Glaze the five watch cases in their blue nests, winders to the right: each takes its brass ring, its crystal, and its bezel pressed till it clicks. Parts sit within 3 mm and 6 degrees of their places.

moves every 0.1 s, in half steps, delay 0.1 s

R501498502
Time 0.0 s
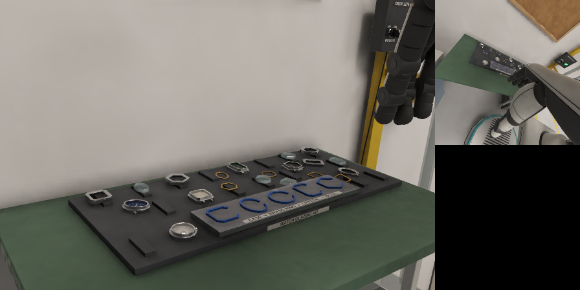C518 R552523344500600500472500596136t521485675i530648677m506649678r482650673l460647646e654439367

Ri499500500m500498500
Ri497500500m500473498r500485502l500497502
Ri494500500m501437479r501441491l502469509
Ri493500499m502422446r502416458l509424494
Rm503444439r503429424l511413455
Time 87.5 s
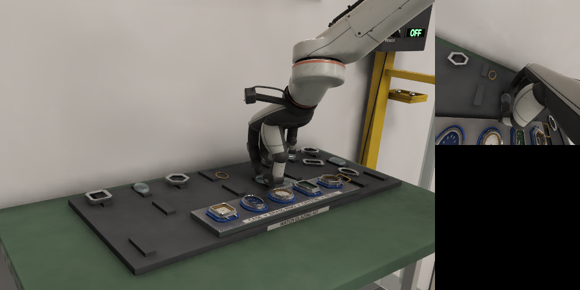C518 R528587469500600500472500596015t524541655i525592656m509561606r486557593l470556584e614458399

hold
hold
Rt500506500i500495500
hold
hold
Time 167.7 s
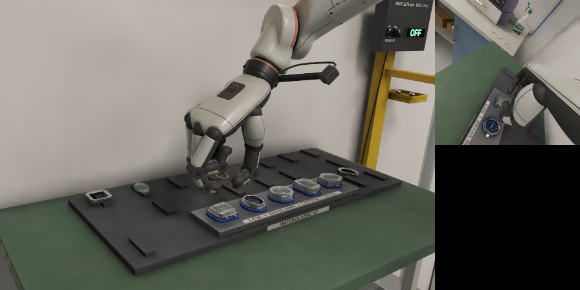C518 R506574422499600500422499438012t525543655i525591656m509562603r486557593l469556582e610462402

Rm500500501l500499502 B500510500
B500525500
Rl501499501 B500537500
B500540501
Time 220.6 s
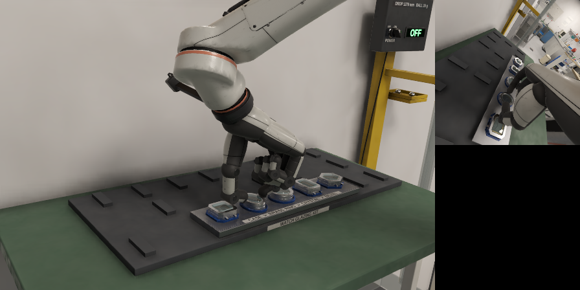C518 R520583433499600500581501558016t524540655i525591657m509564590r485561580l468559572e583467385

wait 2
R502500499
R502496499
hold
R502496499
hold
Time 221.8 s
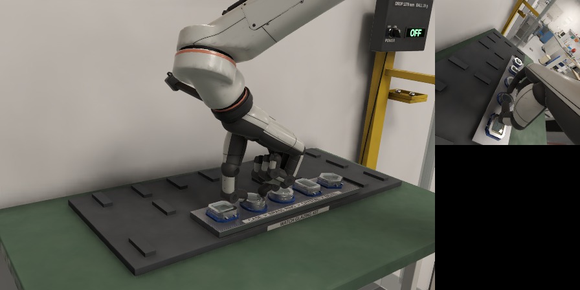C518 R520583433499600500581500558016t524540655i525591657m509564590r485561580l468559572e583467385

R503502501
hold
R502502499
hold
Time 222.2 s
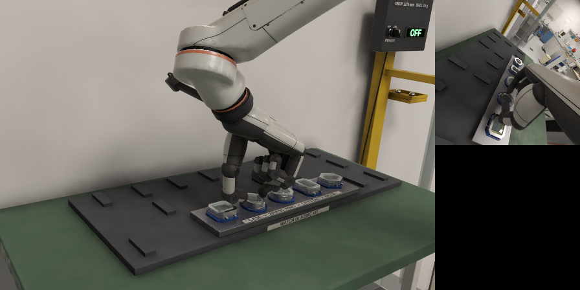C518 R520583433499600500581501558016t524540655i525591657m509564590r485561580l468559572e583467385

hold
Rt501508497i501492497
Rt500500501i500499500
Rt500499500i500501500
Rt500498500i500502500
Rt500497500i500503500
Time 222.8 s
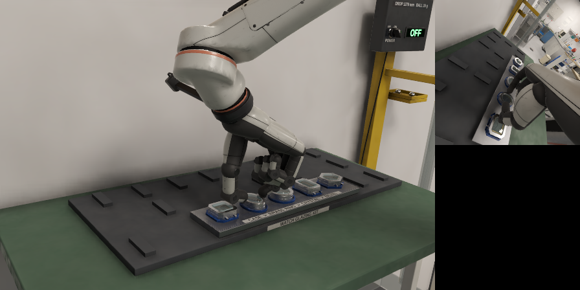C518 R520583433499600500581501558016t524540655i525591657m509564590r485561580l468559572e583467385

Rt500496500i500504500
Ri499505500m500499506r500499502l501498504
R503498501m500498510r500497509
Ri499502500m500498511r500499507l501497508
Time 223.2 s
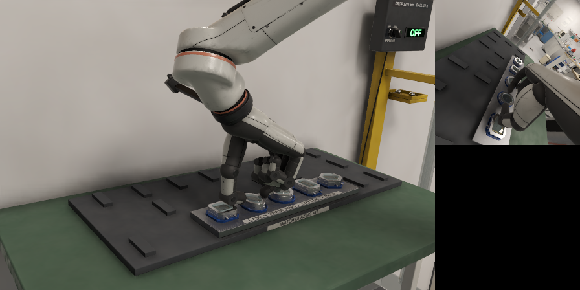C518 R520584433499600500581500558022t524536655i525596657m509563591r485560580l468559573e583467385

Rm500500508r500499504l500499505
Rm500500506r500500503l500500504
Rr500500503l501500502
Rr500500503l501500502
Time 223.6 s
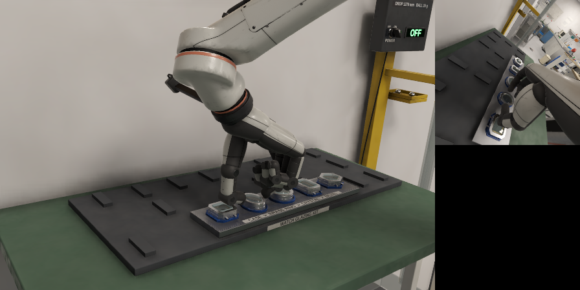C518 R520584433499600500581500558023t524535655i524598657m509562603r486558588l469556580e583467385

Rr500500503l501500502
Ri500499499r500500503l501500502
R502492499t499495502i499505502m500500501
R504482498t497490511i498510512r500499502l501499501
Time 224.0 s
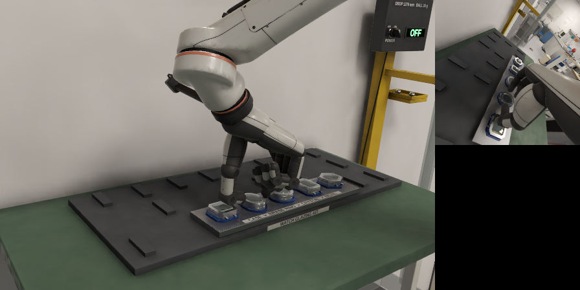C518 R520584433499600500581500558023t524535655i524597656m509562605r486558592l470556583e583467385

R507466492t497487518i498510518l500499501
R514450484t499491516
R523438472t500494509i500504507
R533438460i500503503
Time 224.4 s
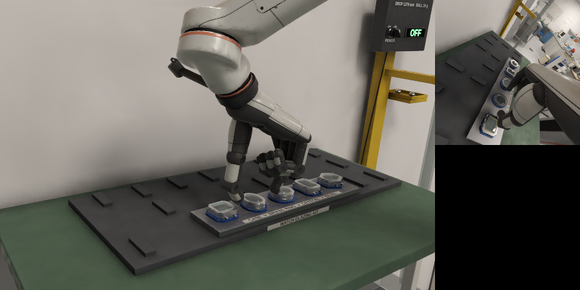C518 R522575431499600500581501559042t521522673i522609674m509562606r486557594l469555584e587463384

R532432458t500498501
R522426470t500500501
R514438484t500501500
R507470492t500501500
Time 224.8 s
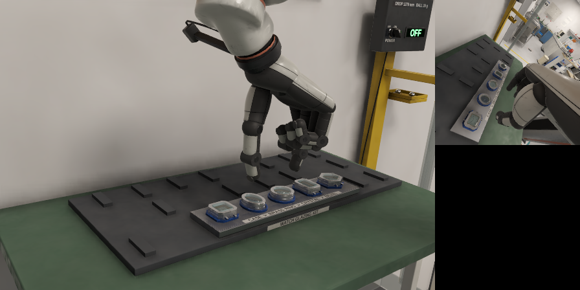C518 R527560424498600501581501559045t521520676i521612677m509562606r486557594l469555584e596455379

hold
hold
hold
hold
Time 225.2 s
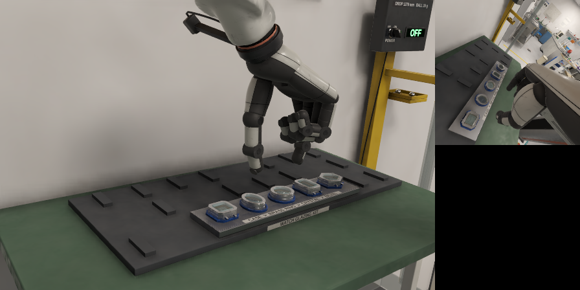C518 R527559423499600500581501558044t521521676i521612677m509562606r486557594l469555584e598454378

hold
hold
hold
hold
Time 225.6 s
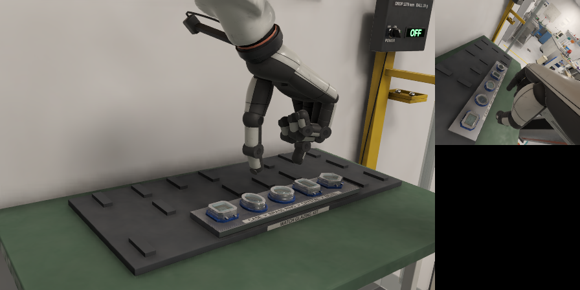C518 R527559423499600500581501558044t521521676i521612677m509562606r486557594l469555584e598454378

hold
hold
hold
hold
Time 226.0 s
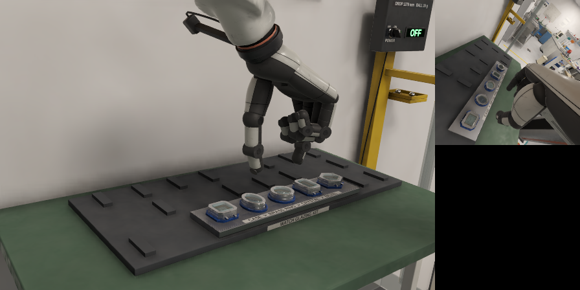C518 R527559423499600500581501558044t521521676i521612677m509562606r486557594l469555584e598454378

done
